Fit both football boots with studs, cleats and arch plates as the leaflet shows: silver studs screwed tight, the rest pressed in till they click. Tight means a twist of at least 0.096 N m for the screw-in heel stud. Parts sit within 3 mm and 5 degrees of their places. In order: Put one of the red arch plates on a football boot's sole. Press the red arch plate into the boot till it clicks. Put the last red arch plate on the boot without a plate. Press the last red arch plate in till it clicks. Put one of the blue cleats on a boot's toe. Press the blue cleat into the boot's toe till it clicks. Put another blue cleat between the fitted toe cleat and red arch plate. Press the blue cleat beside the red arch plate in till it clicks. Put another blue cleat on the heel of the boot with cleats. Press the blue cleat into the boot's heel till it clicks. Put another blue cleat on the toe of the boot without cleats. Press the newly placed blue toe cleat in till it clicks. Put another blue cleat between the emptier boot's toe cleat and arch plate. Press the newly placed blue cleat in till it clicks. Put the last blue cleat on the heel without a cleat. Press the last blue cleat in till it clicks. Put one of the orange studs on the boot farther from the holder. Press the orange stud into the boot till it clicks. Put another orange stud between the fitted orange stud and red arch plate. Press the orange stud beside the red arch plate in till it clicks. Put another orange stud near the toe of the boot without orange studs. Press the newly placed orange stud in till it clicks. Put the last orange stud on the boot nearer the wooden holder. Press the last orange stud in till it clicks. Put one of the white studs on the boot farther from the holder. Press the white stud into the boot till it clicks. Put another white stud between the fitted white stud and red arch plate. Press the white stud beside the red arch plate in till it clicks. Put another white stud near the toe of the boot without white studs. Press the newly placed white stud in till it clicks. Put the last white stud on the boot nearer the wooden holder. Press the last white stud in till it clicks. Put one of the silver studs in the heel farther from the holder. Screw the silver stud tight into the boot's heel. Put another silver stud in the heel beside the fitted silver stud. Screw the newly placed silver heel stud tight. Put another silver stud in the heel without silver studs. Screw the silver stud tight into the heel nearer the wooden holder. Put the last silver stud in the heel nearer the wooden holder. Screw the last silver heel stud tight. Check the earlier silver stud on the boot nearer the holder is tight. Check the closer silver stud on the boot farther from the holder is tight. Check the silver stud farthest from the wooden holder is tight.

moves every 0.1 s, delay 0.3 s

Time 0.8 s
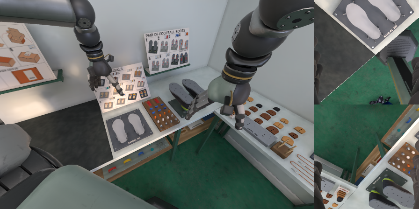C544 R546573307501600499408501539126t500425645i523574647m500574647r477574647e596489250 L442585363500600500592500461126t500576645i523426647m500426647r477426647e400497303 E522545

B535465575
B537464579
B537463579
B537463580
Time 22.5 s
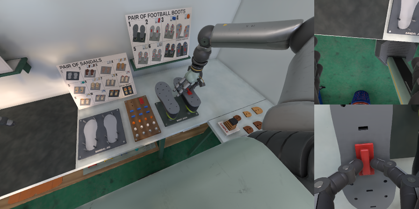C553 R551629374497600499406497465010t500485644i523591638m500513646r477591638e603532326 L366582288500600500594500535126t500576645i523426647m500426647r477426647e378494214 E479553

Rt500498500i500502498r500502498
R500496498t500501500
R498492498
R493491496t500502500
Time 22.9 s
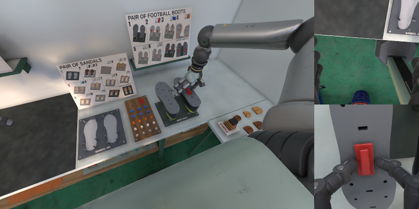C553 R551629374497600499406497465025t500477645i523601630m500520646r477601630e603532326 L366582288500600500594500535126t500576645i523426647m500426647r477426647e378494214 E479553

R488493495e491493504
R489496496
R493500497
R497505497
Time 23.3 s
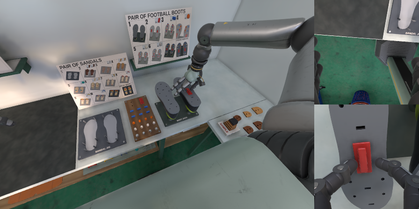C553 R549627373497600499406497465024t500478645i523602629m500519646r477602629e602531326 L366582288500600500594500535126t500576645i523426647m500426647r477426647e378494214 E479553

R500509498
R501512499
R501515499
R500515499
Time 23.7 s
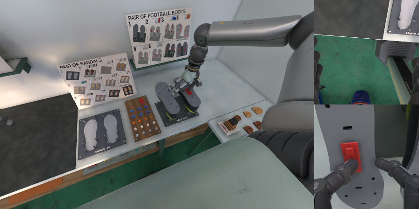C553 R546627372498600499406497466023t500479645i523602629m500519646r477602629e601530327 L366582288500600500594500535126t500576645i523426647m500426647r477426647e378494214 E479553

hold
Rt500498502
Rt500498503
R500512498
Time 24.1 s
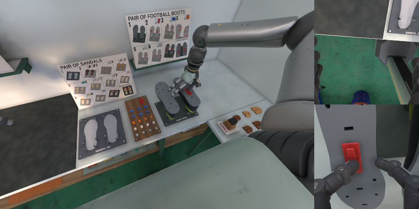C553 R546628373499600500406499466022t500480643i523602629m500519646r477602629e599531329 L366582288500600501594500535126t500576645i523426647m500426647r477426647e378495215 E479553

R500505498t500498504
R499496499t500498504
R489486500
R477479501t500500501
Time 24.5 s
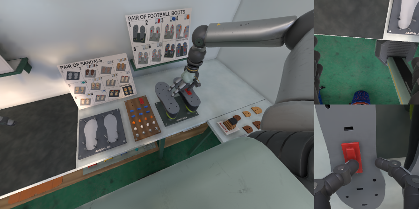C553 R546628373500600500406500466022t500480643i523602629m500519646r477602629e599531329 L366582288500600500594500535126t500576645i523426647m500426647r477426647e378495216 E479553

R463481502t500501499e471487512
R453490503t500501498e459490517
R448496505e455495518
R447500505e454499516
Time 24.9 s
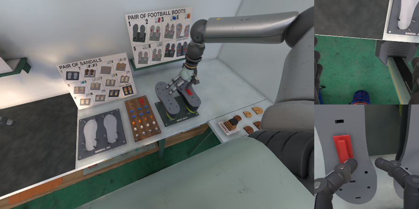C553 R540623372498600499406498465024t500478647i523602629m500519646r477602629e596528328 L366582288500600500594500535126t500576645i523426647m500426647r477426647e378494213 E479553

R449500505e453500513
R449500505e451501511
R449499505
R449501504
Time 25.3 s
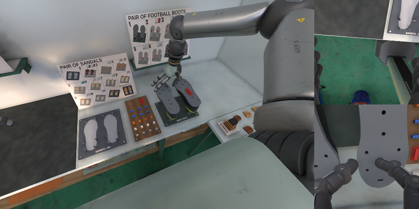C553 R519620375498600499406498466023t500479645i523602629m500519646r477602629e579525336 L367582288500600500594500535126t500576645i523426647m500426647r477426647e378494214 E479553

R451507504
R452515505
R460526504
R468536503
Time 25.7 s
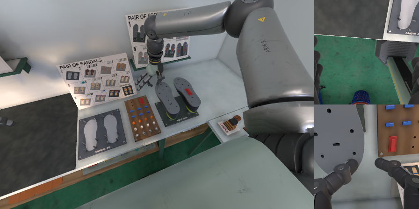C553 R496621378498600499406498466023t500479645i523602629m500519646r477602629e557526339 L367582288500600500594500535126t500576645i523426647m500426647r477426647e378494214 E479553

R480543502
R490547501e479530499
R498544500
R501536499
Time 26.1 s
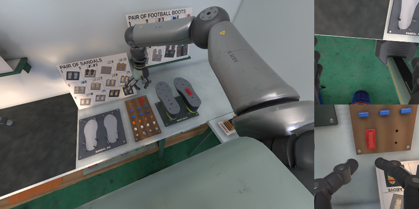C553 R477632380498600499406498466023t500479645i523602629m500519646r477602629e537535340 L367582288500600500594500535126t500576645i523426647m500426647r477426647e379494213 E479553

R501527499
R501519499
R501508500
R502502499
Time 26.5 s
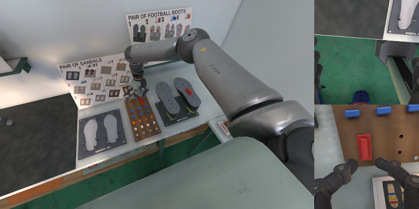C553 R474651381498600499406498466023t500479645i523602629m500519646r477602629e530547339 L367582287500600500594500535126t500576645i523426647m500426647r477426647e379494213 E479553

R502499499
hold
hold
hold
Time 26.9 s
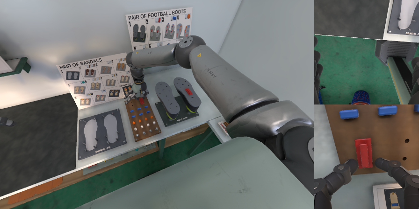C553 R474656381498600499406498465023t500479645i523602629m500519646r477602629e529551339 L367582287500600500594500535126t500576645i523426647m500426647r477426647e379494213 E479553

R502499499
R503499499
hold
hold
hold
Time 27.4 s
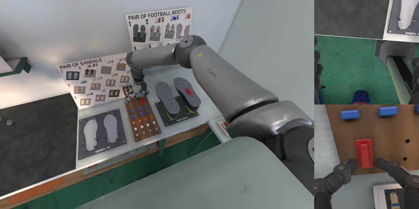C553 R474656381498600499406498465023t500479645i523602629m500519646r477602629e530551339 L367582287500600500594500535126t500576645i523426647m500426647r477426647e379494213 E479553

R501506500
R501512500
R501512499
R502509499
R502505499
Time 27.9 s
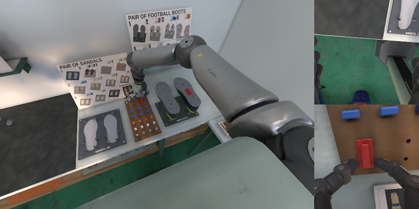C553 R474657381498600499406498465023t500479645i523602629m500519646r477602629e530551339 L367582288500600500594500535126t500576645i523426647m500426647r477426647e378494213 E479553

hold
R501500499
hold
Rt500502500m500499500
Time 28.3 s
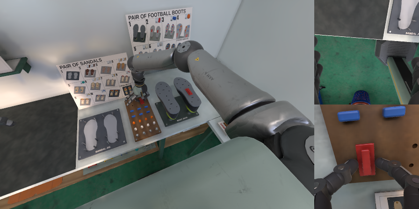C553 R474661381498600499406498465023t500479645i523602629m500519646r477602629e529554339 L367582287500600500594500535126t500576645i523426647m500426647r477426647e379494213 E479553

Rt500505500m500496500
hold
Rt500505500m500496500
Rt500505500m500496500
Rt500499500m500495500
Rt500499500m500495500
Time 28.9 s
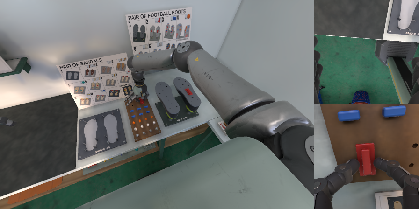C553 R474661381498600499406498465018t500481645i523602629m500517646r477602629e528554339 L367582288500600500594500535126t500576645i523426647m500426647r477426647e378494214 E479553

Rm500494500
Rt500506498i500500501m500492497r500500501
Rt500517493i500496503m500477489r500496503
Rt500527487i500494505m500465478r500494505
Rt500525487i500491507m500465477r500491507
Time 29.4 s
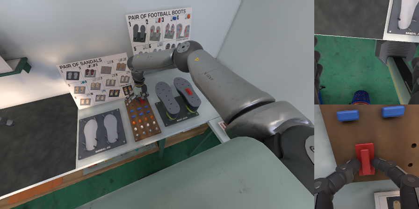C553 R474661381498600499406498465015t500482645i523602629m500515647r477602629e528554339 L367582288500600500594500535126t500576645i523426647m500426647r477426647e378494214 E479553

Rt500524488i500494505m500465478r500494505
R502498499i500497502m500466478r500497502
R502495499t500523488i500499501r500499501
R502492500t500522489i500499501m500466479r500499501
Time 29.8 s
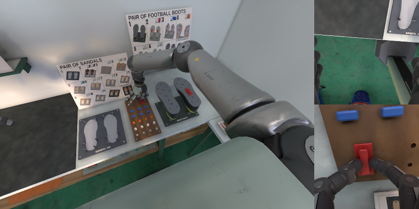C553 R474661381497600499406497465008t500486644i523594637m500511646r477594637e528554339 L367582288500600500594500535126t500576645i523426647m500426647r477426647e378494214 E479553

R502489499t500521489i500497502m500467479r500497502
R502482499t500520490i500498501m500468480r500498501
R501473499m500469481
R502460499e504474500
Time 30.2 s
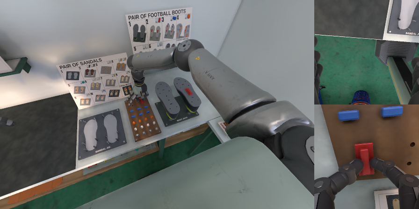C553 R474659381498600499406498465008t500487644i523591639m500512647r477591639e529553339 L367582288500600500594500535126t500576645i523426647m500426647r477426647e379494213 E479553

R504451498t500519491e506467499
R509448496
R516450492m500470482
R527457488
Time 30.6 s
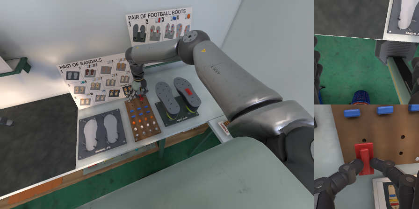C553 R474648381497600500406497465008t500487644i523584643m500512647r477584643e532545340 L367582287500600500594500535126t500576645i523426647m500426647r477426647e378494213 E479553

R538466484499500500500t500518491
R545478480
R548489478
R551496478e551494495
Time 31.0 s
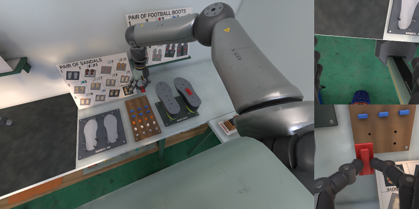C553 R481626378497600500406498465008t500487644i523584643m500512647r477584643e543530340 L367582288500600500594500535126t500576645i523426647m500426647r477426647e379494213 E479553

R549500478e548497492
R544504480e542502492
R535508484e532505493
R523511490
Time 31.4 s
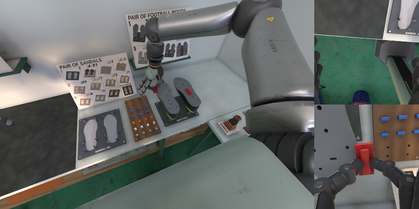C553 R501620369497600500406497465008t500487644i523584643m500512647r477584643e567525338 L367582288500600500594500535126t500576645i523426647m500426647r477426647e378494213 E479553

R513513494
R504508497
hold
R501499499
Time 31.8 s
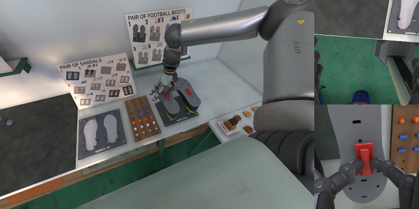C553 R516624362497600499406497465008t500487644i523584643m500512647r477584643e582527335 L366582288500600500594500535126t500576645i523426647m500426647r477426647e378494214 E479553

hold
hold
R501501500
R501503500
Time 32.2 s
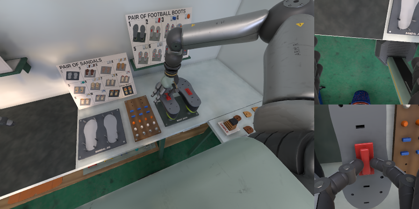C553 R517626361497600499406497465008t500487644i523584643m500512647r477584643e583528335 L367582288500600500594500535126t500576645i523426647m500426647r477426647e378494214 E479553

R501505499
R501505499
R501504499
R501503499
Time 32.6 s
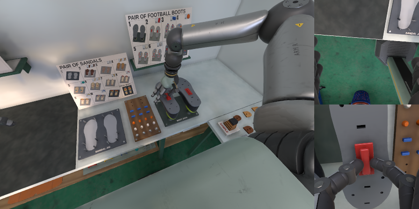C553 R517627361497600499406497465008t500487644i523584643m500512647r477584643e583528335 L366582288500600500594500535126t500576645i523426647m500426647r477426647e378494214 E479553

R501502499
hold
hold
Rt500516493i500503498m500473485r500503498
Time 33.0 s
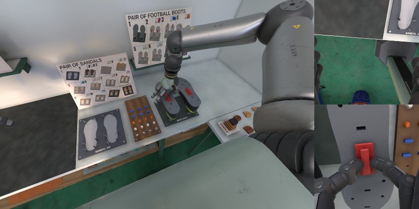C553 R518629361497600499406497465008t500487644i523584643m500512647r477584643e583530336 L367582288500600500594500535126t500576645i523426647m500426647r477426647e378494214 E479553

Rt500507497i500511492m500486492r500511492
Rt500496500i500517487m500501498r500517487
Rt500492501i500516489m500507500r500516489
Rt500491501m500508500
Rt500492502i500506495r500506495
Rt500496501i500505495m500503500r500505495
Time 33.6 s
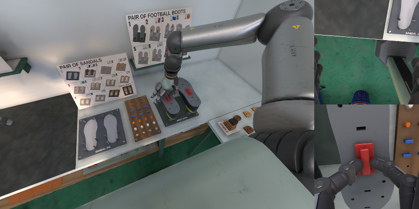C553 R518629361497600499406497465008t500487644i523586642m500513647r477586642e583530336 L366582288500600500594500535126t500576645i523426647m500426647r477426647e378494214 E479553

Rt500499500
R501497499t500501500m500499500
R500494499
R497492498
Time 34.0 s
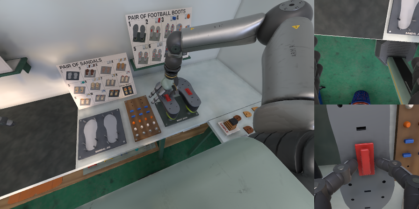C553 R518629361497600499406497465025t500478645i523600632m500520646r477600631e583530336 L366582288500600500594500535126t500576645i523426647m500426647r477426647e378494214 E479553

R491492495
R489495494
R491498495
R496502497
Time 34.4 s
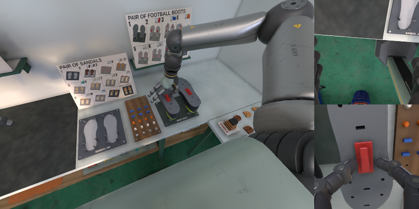C553 R517628361497600499406497465023t500479645i523602629m500519646r477602629e583529335 L366582288500600500594500535126t500576645i523426647m500426647r477426647e378494214 E479553

R499507499
R501510499
R501514499
R501516499
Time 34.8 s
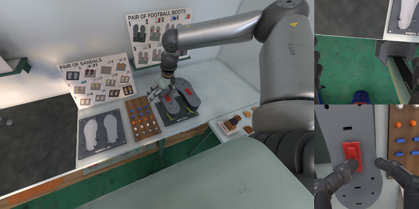C553 R513627359498600499406497465023t500479645i523602629m500519646r477602629e580529336 L367582288500600500594500535126t500576645i523426647m500426647r477426647e378494214 E479553

hold
Rt500498502
Rt500498503
hold
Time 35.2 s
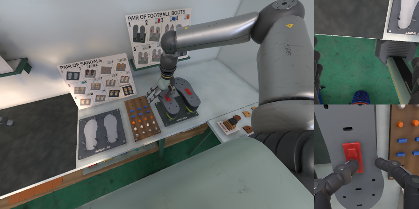C553 R513628361499600500406499465021t500480643i523602629m500519646r477602629e578530338 L366582288500600500594500535126t500576645i523426647m500426647r477426647e378495215 E479553

R500509498t500492503m500505500
R500500498t500491504e504498498
R494491498t500490503
R483481498t500491503
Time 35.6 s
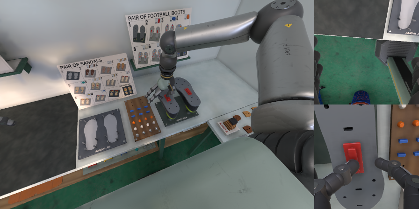C553 R513628361500600500406500466021t500480643i523602629m500519646r477602629e578529338 L366582288500600500594500535126t500576645i523426647m500426647r477426647e378495215 E479553

R468478497t500498500
R455486497t500502499
R447495497t500504498
R446499497e448499504
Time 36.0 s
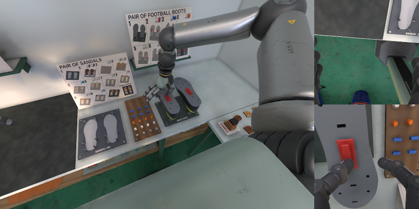C553 R509623359498600499406498465035t500472646i523602629m500524646r477602629e576526336 L366582288500600500594500535126t500576645i523426647m500426647r477426647e378494213 E479553

R446503497e446501501
R448507497
R452517497
R459528498
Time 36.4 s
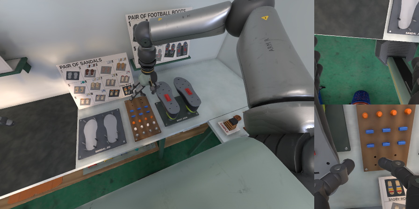C553 R487620359498600499406498465033t500474645i523602629m500524646r477602629e556525339 L367582288500600500594500535126t500576645i523426647m500426647r477426647e378494214 E479553

R469539498
R481547499
R492548500
R499543500e490526500
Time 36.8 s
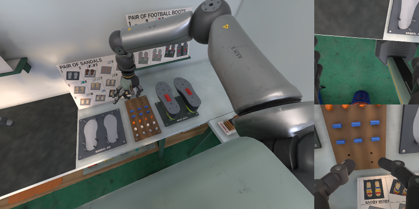C553 R466628358498600499406498466032t500475645i523602629m500524646r477602629e534531338 L367582288500600500594500535126t500576645i523426647m500426647r477426647e379494214 E479553

R501534499e493520500
R502524499e495516500
R502515499e496511499
hold
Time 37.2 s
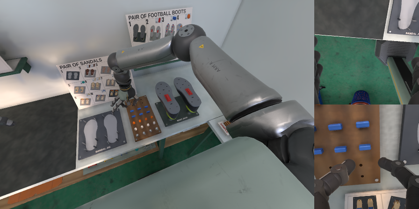C553 R460648358498600499406498465032t500475645i523602629m500524646r477602629e526544338 L367582288500600500594500535126t500576645i523426647m500426647r477426647e379494213 E479553

hold
hold
hold
R501505500
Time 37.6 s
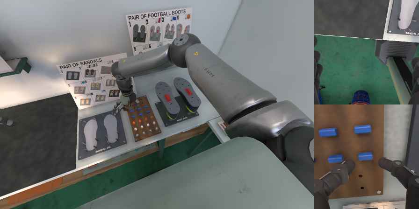C553 R460656358498600499406498465032t500475645i523602629m500524646r477602629e525548338 L367582288500600500594500535126t500576645i523426647m500426647r477426647e379494214 E479553

R501512500
R502513500
R502509500
R502504500
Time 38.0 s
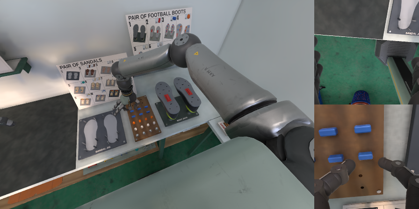C553 R460657358497600499406497465032t500475645i523602629m500524646r477602629e524549338 L367582288500600500594500535126t500576645i523426647m500426647r477426647e378494214 E479553

R502501499
hold
hold
Rt500501500m500499500
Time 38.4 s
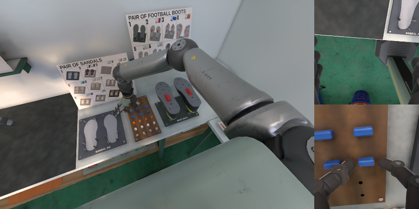C553 R460661358498600499406497465032t500475645i523602629m500524646r477602629e524552337 L367582288500600500594500535126t500576645i523426647m500426647r477426647e379494213 E479553

Rt500505500m500496500
hold
Rt500505500m500496500
Rt500505500m500496500
Rm500496500
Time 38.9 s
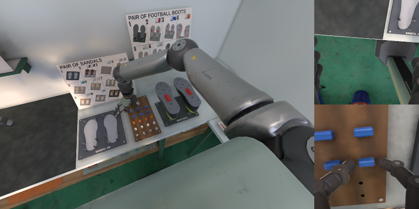C553 R460661358498600499406497465030t500476645i523602629m500523646r477602629e524552337 L367582288500600500594500535126t500576645i523426647m500426647r477426647e379494214 E479553

Rt500504499i500500501m500494498r500500501
Rt500512495i500498502m500481492r500498502
R501498499t500519491i500494505m500470485r500494505
R501490499t500518492i500494505m500474488r500494505
R501479499i500494505r500494505
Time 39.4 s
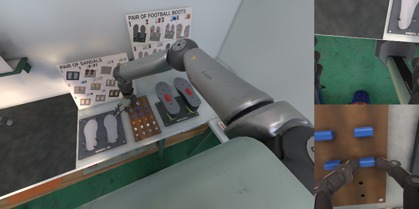C553 R460661358498600499406497465021t500480645i523602629m500519647r477602629e524552337 L367582288500600500594500535126t500576645i523426647m500426647r477426647e379494214 E479553

R501465499i500494505r500494505
R502454499t500516493i500493505m500475489r500493505
R505448501i500493504r500493504e507467499
R509447504i500493504r500493504e510465498
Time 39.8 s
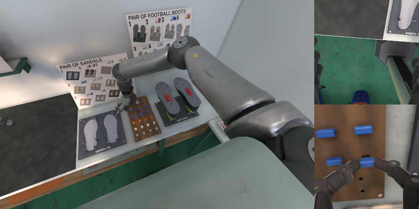C553 R460657358497600499406497465018t500482644i523597634m500518646r477597634e525549338 L367582288500600500594500535126t500576645i523426647m500426647r477426647e379494213 E479553

R518451509i500493504r500493504
R528457514i500493504r500493504
R537469519i500493504r500493504
R544480524i500493503r500493503
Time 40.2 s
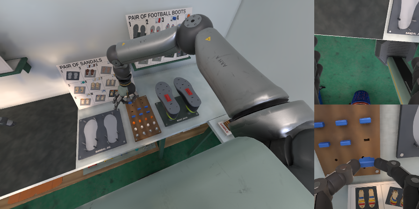C553 R462636359497600500406497465018t500482644i523589639m500518646r477589639e530535338 L367582288500600500594500535126t500576645i523426647m500426647r477426647e379494214 E479553

R547490526
R547496525e529497502
R548499526e529496500
R549499526
